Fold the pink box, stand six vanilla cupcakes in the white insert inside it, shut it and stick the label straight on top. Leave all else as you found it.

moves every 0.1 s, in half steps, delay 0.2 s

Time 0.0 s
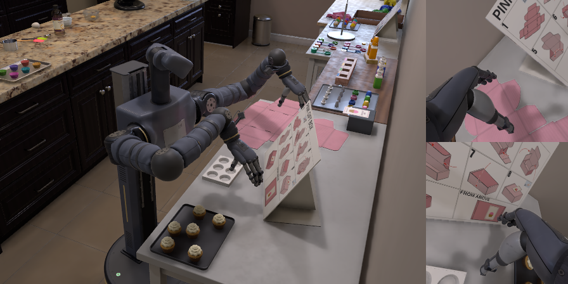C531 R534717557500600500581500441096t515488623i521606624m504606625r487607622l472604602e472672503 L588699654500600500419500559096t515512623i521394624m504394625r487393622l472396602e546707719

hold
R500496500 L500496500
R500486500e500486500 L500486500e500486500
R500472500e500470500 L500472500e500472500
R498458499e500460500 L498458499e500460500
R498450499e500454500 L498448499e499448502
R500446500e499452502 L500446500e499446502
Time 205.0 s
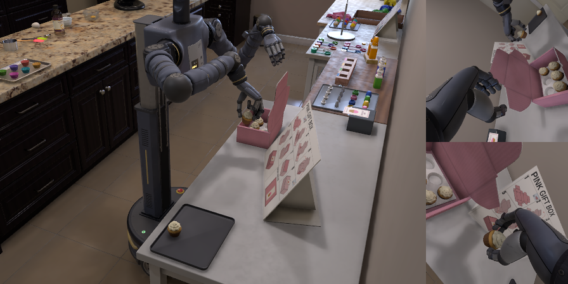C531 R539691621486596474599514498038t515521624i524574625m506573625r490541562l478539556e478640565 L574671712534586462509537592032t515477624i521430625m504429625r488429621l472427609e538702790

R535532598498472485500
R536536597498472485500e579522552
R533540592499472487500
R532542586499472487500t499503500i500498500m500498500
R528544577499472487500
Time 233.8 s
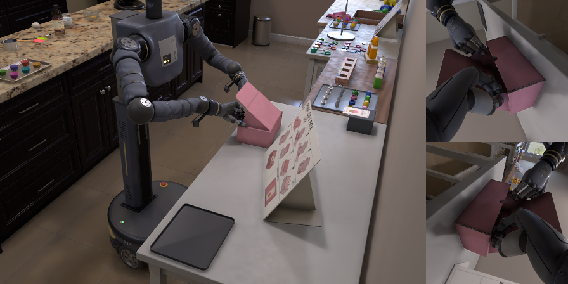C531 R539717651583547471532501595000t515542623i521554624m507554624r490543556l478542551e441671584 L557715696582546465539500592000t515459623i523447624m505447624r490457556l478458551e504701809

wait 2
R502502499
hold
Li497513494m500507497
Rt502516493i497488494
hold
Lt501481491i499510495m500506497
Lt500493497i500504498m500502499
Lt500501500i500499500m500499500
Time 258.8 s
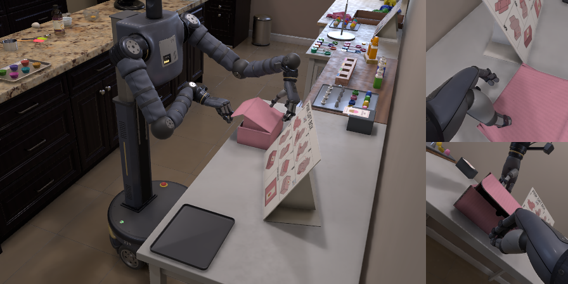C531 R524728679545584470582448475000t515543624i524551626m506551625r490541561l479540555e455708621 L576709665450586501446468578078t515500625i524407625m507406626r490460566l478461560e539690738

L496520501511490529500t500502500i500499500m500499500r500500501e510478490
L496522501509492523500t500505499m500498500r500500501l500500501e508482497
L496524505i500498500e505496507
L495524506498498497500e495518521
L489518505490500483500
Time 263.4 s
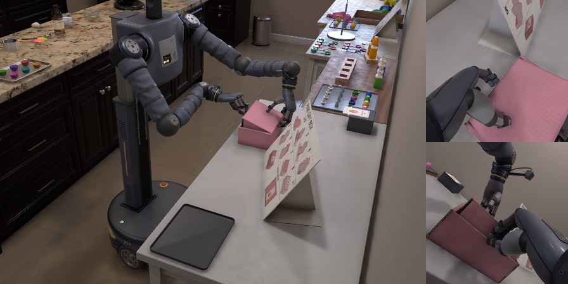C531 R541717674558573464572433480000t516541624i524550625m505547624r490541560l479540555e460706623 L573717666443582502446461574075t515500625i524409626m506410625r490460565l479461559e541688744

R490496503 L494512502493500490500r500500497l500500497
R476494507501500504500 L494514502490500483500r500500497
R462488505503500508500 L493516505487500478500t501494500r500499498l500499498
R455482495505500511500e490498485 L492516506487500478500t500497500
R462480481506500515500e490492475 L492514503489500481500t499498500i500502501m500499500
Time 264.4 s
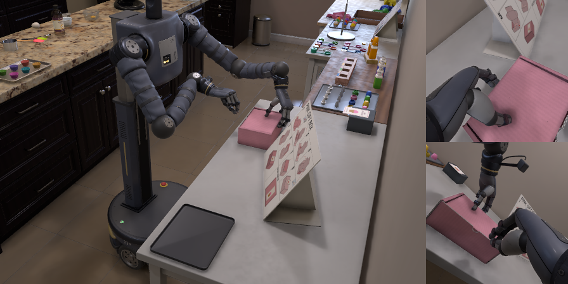C531 R529711668545584471582448476000t516542624i524551625m505550625r490541560l479540555e456705617 L573719666462592491441483579071t516498625i523411625m506412625r490459561l478460555e537696753

Lr500500502
Rm501499499 Ll500501502
R501500502 Lr500500501
Lr500500501
R499494481502498503500t500502499i499499500r500500501 L500504503500498500500
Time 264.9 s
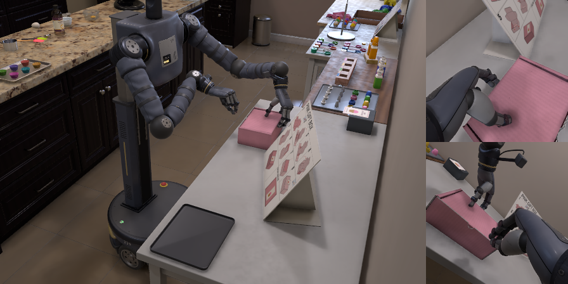C531 R528710666542586471583451475000t516542624i524551625m506550625r490541560l479540555e455704614 L573719665463593491441484579072t516498625i523411625m506411625r490459564l479461558e537696754

R496486446510492510500t500498499i500502500m500503500r500500502l500500502 L508490501501498502500
R494478419513488515500t500492500i501509501m500507501r500499505l500500503e449458421 L513464505500498503500t499496500i500503500m500502500
R492474410514488517500t500491501i501507500m500508501r500499505e442446416 L515434514498498501500t500491500i500504500m500504499r500500498l501499498
R493474411516488518500t500492501i500507500m500507501r500499503e440442422 L514436527497496492500t500487500i500507500m500506499r500500497
R493476414514486520500r500500501l500500501e439440431 L516462536493490480500t500500499i501500500m500501500r500500502l500500502
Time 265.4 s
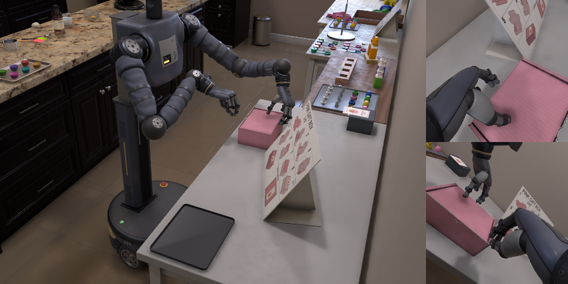C531 R527707654537591479589459478002t516538623i524556626m506555625r490540564l478540558e449699605 L575715666461592492440482578068t515496625i523413625m506412625r490459564l478461558e538694753

R493474414513486518500t500499500e436438438 L516486540489486474500t500493499i500505500m500505500r500500502l500500501
R493474414514488517500m500501500 L519494540487484472500t500503500i500498500m500499501l500500502
R494480433512490514500 L519496540488484469500t500498500i500502500m500501500r500500501
R497490468l501499501 L518496539488484469500t500502500m500501500
L519496540488484469500t500497500i500502500
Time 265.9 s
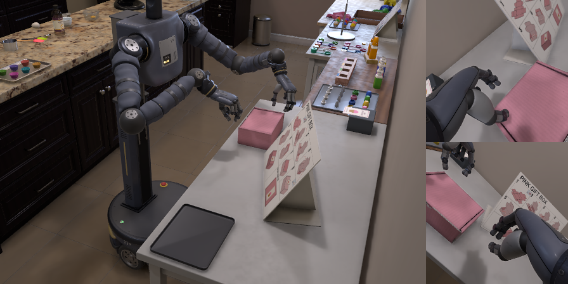C531 R524700631523597495596477484012t516532624i524560626m506560626r490540566l478540559e432683587 L580707676482597481430501572056t515488624i523417625m506417625r490459565l479460559e538695764

R500502503 L523496543488484469500t501485498i500507499m500507499r500500499l500500499
L523498543487484468500t500496500i500505500m500505500r500500501l500501501
L523498543487482468500t500491499i500506500m500505500r500500499l501500500
L523500543488482467500t499502501i500502501m500502501r500500501l501500501
L524500544488484466500t500495500i500503500m500503500
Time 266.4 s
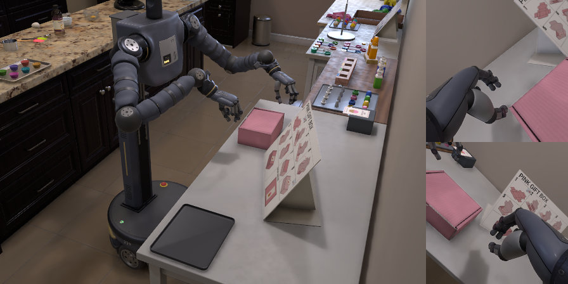C531 R524700630521598497597478485012t516533624i524560626m506560626r490540566l479539560e429681585 L587706686515594469425531559042t516480624i524423625m506422625r490460566l478461559e529700779

L524500544488484469500t501486497i499508499m500508498r500500498l500500498
L527502545488482469500t500498500i500502500m500502500r500501500l500501500
L530502545487482468500t500491498i500506499m500505499r500500499l500500499
L530502545487484468500t499506501i501500500m500501501r500500502l500500501
L531502547490484468500t499502501i500503500m500504501r500500501
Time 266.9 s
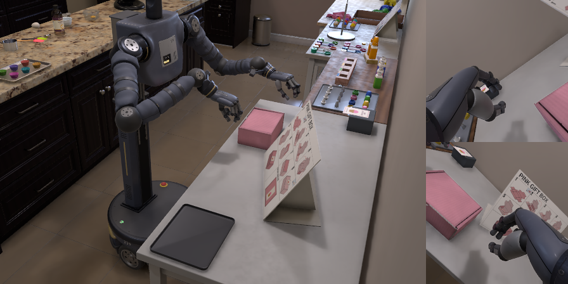C531 R524700629521598497597479485012t516533624i524560626m506560626r490540566l479539560e429681585 L596705699549579464432561540028t516472623i523430625m506428624r490460565l479461559e513709789

L532504548490482468500t500502501i500500501m500500501
L533504550488482469500t501487497i499506499m500505498r500500498l500500499
L533504550488484469500t500497500i500502500m500503500r499500500l501500500
L525504539491488477500t501489497i499506498m500508498r500499498l500500498
L513504518t499508502i501498501m500499501r500500501l500500501
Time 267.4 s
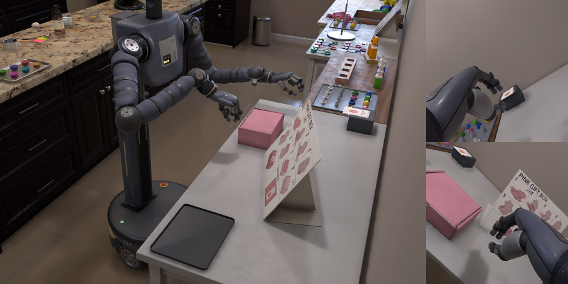C531 R524700629521598497597479485012t516533624i524560626m506560626r490540566l479539560e429681585 L606705712575557466448582523017t516466622i523435625m506434624r490460565l479461559e497720783

hold
hold
Li500499500
B504500501
B516500506
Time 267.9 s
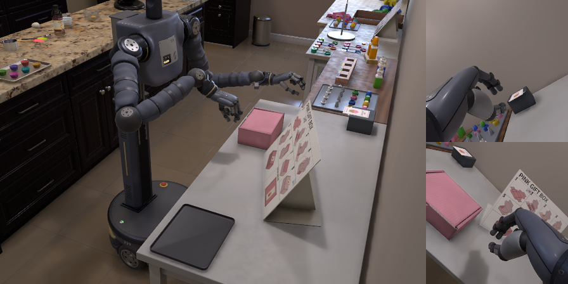C531 R524700629521598497597479485012t516533624i524560626m506560626r490540566l479539560e429681585 L607705715578553466451585521025t515473624i524433626m506433625r490460566l479461560e495721780

B533500513
R508504494501500502500 B546501521
B551502524
R509504499 L506506501500500500500 B547502522
B537501516
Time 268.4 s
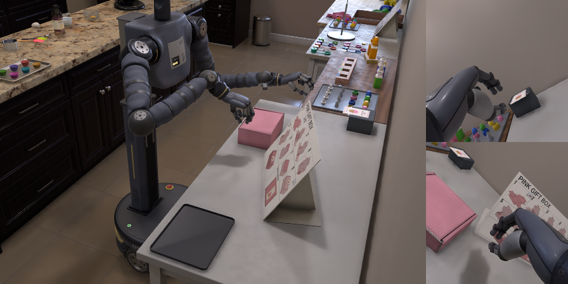C531 R543700624521598498597479489012t516533624i524560626m506560626r490540566l479539560e450681577 L623705713579553470450585519026t515474624i524433625m506433625r490460566l479461560e508722774

L490492504 B521501509
hold
hold
hold
hold
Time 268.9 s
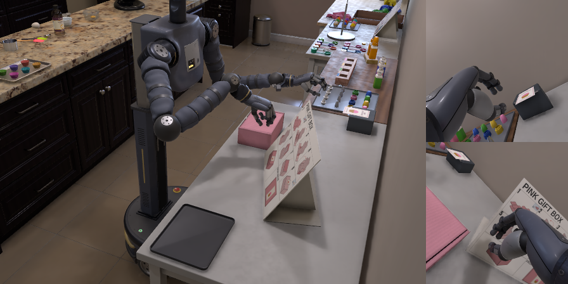C531 R555700624521598498597479493012t516533624i524560626m506560626r490540566l479539560e464681573 L632705715580553472450585517026t515474624i524433625m506433625r490460566l479461560e515722772

R503502498
hold
hold
hold
hold
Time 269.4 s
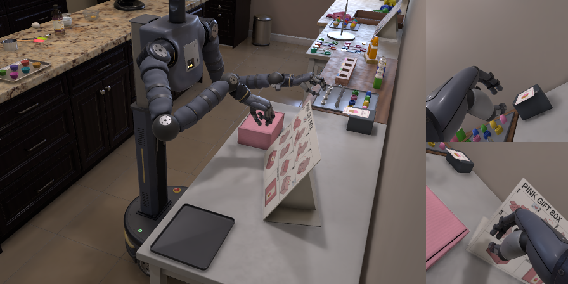C531 R555700623521598498597479492012t516533624i524560626m506560626r490540566l479539560e464681573 L632705714580553472450585517026t515474624i524433625m506433625r490460566l479461560e515722771

hold
L524528481500504500500 B500500500
L545554466500510500500
L558562460500510500500
L561554465500508500500
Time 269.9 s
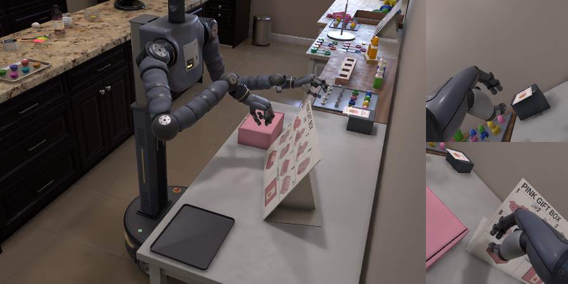C531 R554700623521598498597479492012t516533624i524560626m506560626r490540566l479539560e463681573 L635709712580553470450585518026t515474624i524433625m506433625r490460566l479461560e516722770

L562542467
L559530473500502500500
L535516484
L511504495
hold
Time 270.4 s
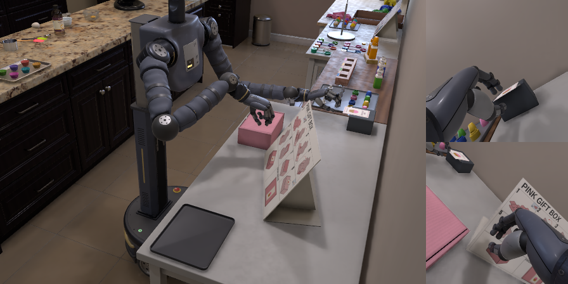C531 R555700623521598498597479492012t516533624i524560626m506560626r490540566l479539560e463681573 L651720703578553466451585521026t515474624i524433625m506433625r490460566l479461560e529720758

hold
L500500500
hold
L509500495t501497500i500501500m500501500
L523502491t501494499i500502500m500502500r500500498l500500498
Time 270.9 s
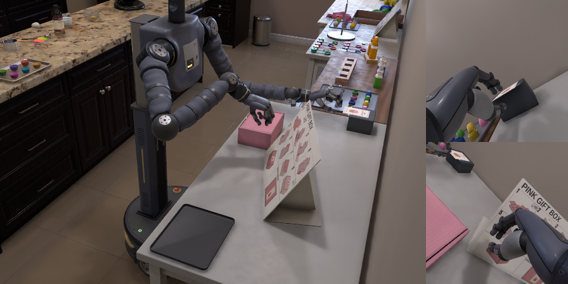C531 R555700623521598498597479492012t516533624i524560626m506560626r490540566l479539560e463681573 L651721703578553466451585521026t515474624i524433625m506433625r490460566l479461560e530719757

L532502487t500499500i499500500m500500501r499500500l501500500
L533502485t500496499i500502499m500502499r500500499l500500499
L527502486t500499500i500503500m500503500r500500501l500500501
L520500490t500497500i500504500m500505500
L516498495t500498501
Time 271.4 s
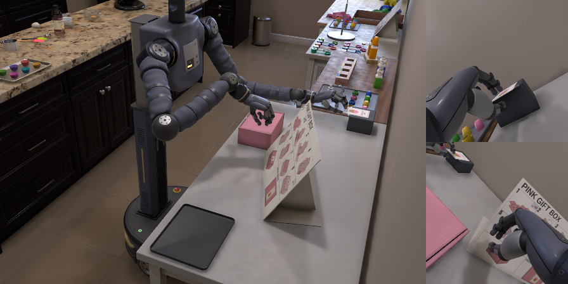C531 R555700623521598498597479492012t516533624i524560626m506560626r490540566l479539560e463681573 L658721699578553466451585521019t515469624i524435625m506436625r490460565l478461559e536716752

L511498495i500504500m500505500
L508500498t500497500i500504500m500504500
Lt500496500i500504500
Lt500496499i500501500m500502499
Lt500498500i500502500m500503500
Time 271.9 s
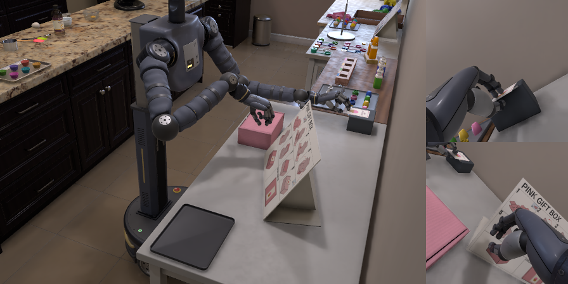C531 R555700623521598498597479492012t516533624i524560626m506560626r490540566l479539560e463681573 L661721698578553466451585521010t515466624i523441625m506442625r490460566l478461560e539715750

Lt500496500i500504500m500505500
hold
Lt500496500i500505500m500500499
Lt499500500i500505500m500500499
Lt500496498i500502499m500504498
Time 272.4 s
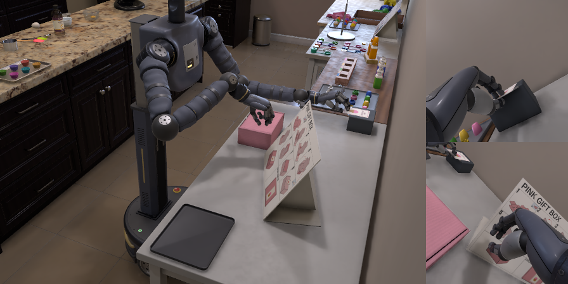C531 R555700623521598498597479492012t516533624i524560626m506560626r490540566l479539560e463681573 L661721699578553466451585521003t515462625i524445626m507444626r490460566l478461560e539715750

Lt500493497i499502498r500500497l501500498
hold
Lm499504499r500500497l501500497
Lt500496499r500500497
Ll500500498
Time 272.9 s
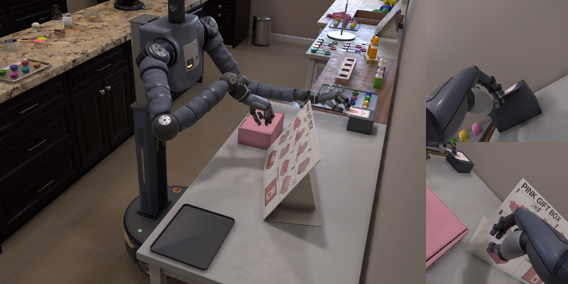C531 R555700623521598498597479492012t516533624i524560626m506560626r490540566l479539560e463681573 L661720699578552466452585521000t515461624i523445625m507445625r490460563l479461557e539715750

Lr500499498l500499498
Lr500499498
L500502500
L497486502501500502500
L491464505
L478434511
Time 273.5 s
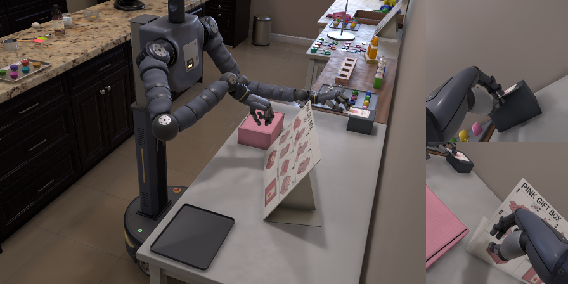C531 R555700623521598498597479492012t516533624i524560626m506560626r490540566l479539560e463681573 L661720698578553466452585521000t515461624i523446625m506445625r490459560l479460555e539715750

L463414516r500499499l500499499
L454422509
L452444501
L452464490501500502500
L450474479
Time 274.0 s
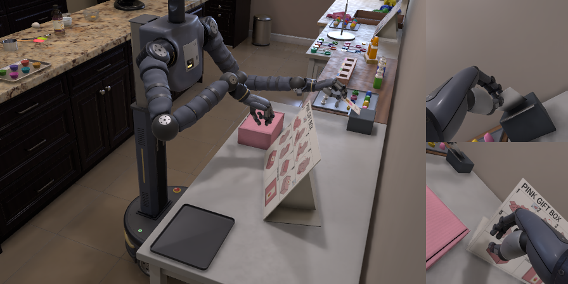C531 R554700624521598498597479492012t516533624i524560626m506560626r490540566l479539560e463681573 L654704701578553467451585521000t515459623i523446625m506447625r490459559l478459554e538714762

L446478472
L441478468501500502500e477514497
L439482462
L438484456
L435486448
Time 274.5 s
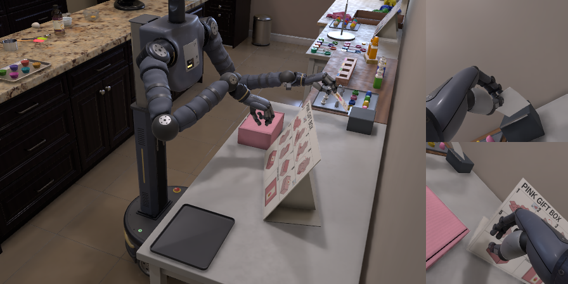C531 R555700623521598498597479492012t516533624i524560626m506560626r490540566l479539560e463681573 L638696694577555467450584522000t515459623i523446625m506447625r490458559l478459554e530718763

L433484445501502502500
L431486441
L431488437e474512462
L429490431501500502500e489506474
L433492433e505500485
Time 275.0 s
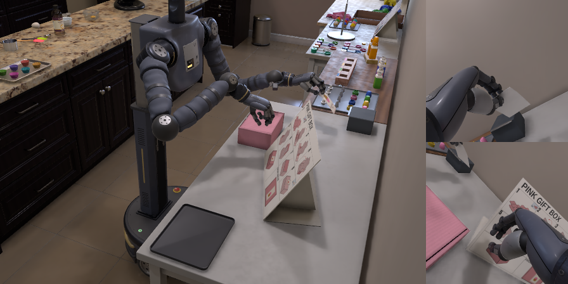C531 R555700623521598498597479492012t516533624i524560626m506560626r490540566l479539560e463681573 L620693680576556467449583522000t515459623i523446625m506447625r490458559l478459554e522723753

L458494458t500498500m500503499e507498493
Le504498500
hold
L501502502
B499500501
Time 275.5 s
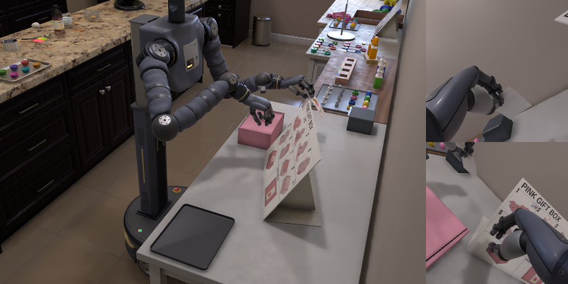C531 R555700623521598498597479492012t516533624i524560626m506560626r490540566l479539560e463681573 L609691669576556467448583522000t515460624i523446625m506448625r490458559l478459554e522723751

B492500505
B478500513
B462499523
L490492511 B450499532
R492492509 B444498535
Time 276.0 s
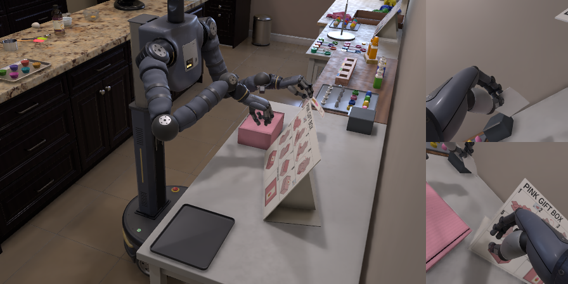C531 R552701627521598499598479494012t516533624i524560626m506560626r490540566l479539560e460681577 L606692674576557469447582522000t515460624i523446625m506448625r490458559l478459554e513723757

B443498536
B447498533
B455499526
B468499518
R502502495 L502502495 B484500509
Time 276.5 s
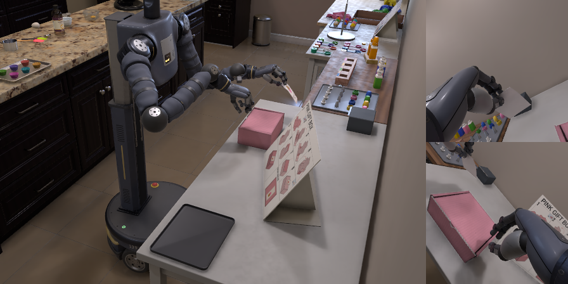C531 R535700651521598501598479506012t516533624i524560626m506560626r490540566l479539560e452681587 L582691704580556478446583515000t515460624i523446625m506448625r490458559l478459554e485723772

R505504496 L507504495
hold
hold
hold
hold
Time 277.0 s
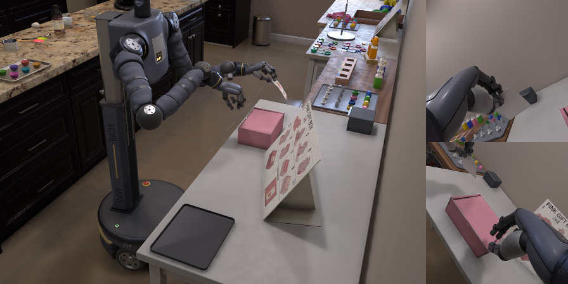C531 R529700656521598502597479509012t516533624i524560626m506560626r490540566l479539560e448681591 L575692711580557481445582513000t515460624i523446625m506448625r490458559l478459554e475723776

hold
hold
R542504486500506506500 L486504458500504500500e512496493
R578504474500512511500 L469504420500508500500e521494483
R595504467501514513500 L463506407500508500500e533488481
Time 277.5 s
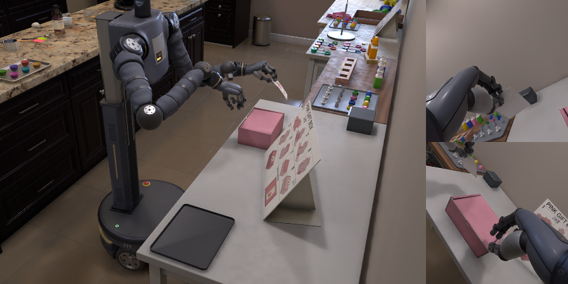C531 R529700656521598502597479509012t516533624i524560626m506560626r490540566l479539560e448681591 L575691711580556481445583513000t515460624i523446625m506448625r490458559l478459554e475723776

R595506467501514513500 L464510409500508500500e542482488
R593506468499514513500 L464512415500510500500e542482486
R593506470499514513500 L467512421500510500500e537484479
R593506468501514513500 L468512424500510500500e522490468
R587504470500512511500 L469512426500508500500e505496459
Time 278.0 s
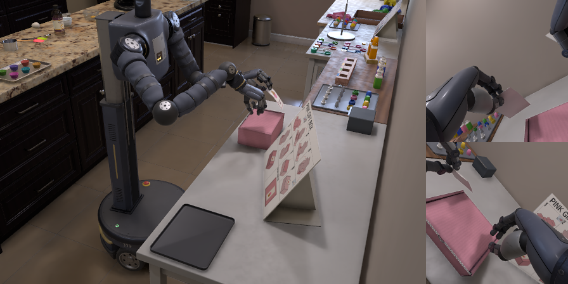C531 R551702648509600500600491497012t516533624i524560626m506560626r490540566l479539560e463678599 L566693688579556475447583517000t515460624i523446625m506448625r490458559l478459554e483720772

R555502481498508505500 L470516428499508498500
L471518436499508496500
L472528446497506493500
L473536459494502490500
L472546483494500490500e472514500
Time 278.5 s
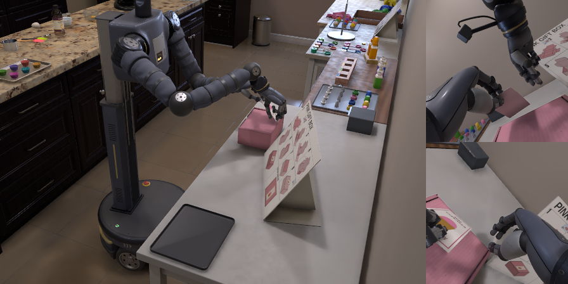C531 R568703642501600500599499489012t516533624i524560626m506560626r490540566l479539560e475674607 L558698669578555469449584521000t515460624i523446625m506448625r490458559l478459554e484719762

L469552504496500491500e474514521
L472554515497500493500
L475550512
L481542507499500498500
L491530504t499497499i500502500
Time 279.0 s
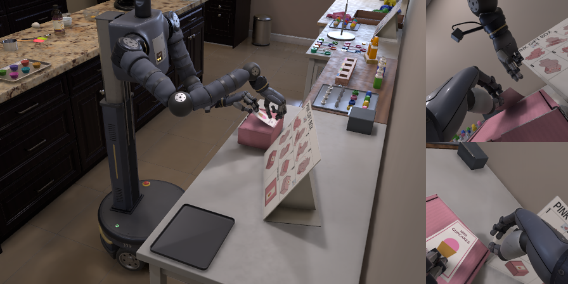C531 R568703642502600499599498489012t516533624i524560626m506560626r490540566l479539560e474675607 L550709665582546466457589518000t515460624i523446625m506448625r490458559l478459554e477722762

L496516501
hold
R500500500
hold
R498502505
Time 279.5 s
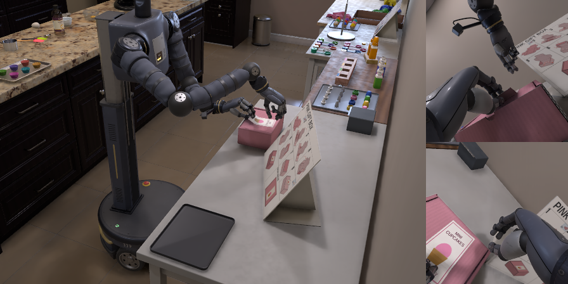C531 R568703642502600499599498489012t516533624i524560626m506560626r490540566l479539560e474675607 L547716666582546466458589517000t515460624i524447625m506448625r490458559l478459554e475723764

R495514536 L501498502500504500500
R491530570 L501498502500508500500
R490546579 L501498504500510500500
R493552563 L500500504500510500500
R496536534
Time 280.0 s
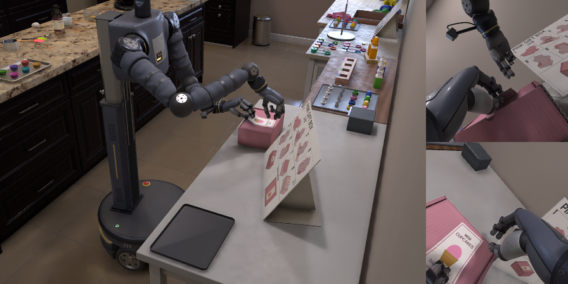C531 R567706649502600500599498489012t516533624i524560626m506560626r490540566l479539560e476677610 L547716665581546464458589519000t515460624i524447625m506448625r490458559l478459554e475723765

hold
R499500498502502499500 L499498498500502500500
hold
L501500502t500496498m500503498
R500502500
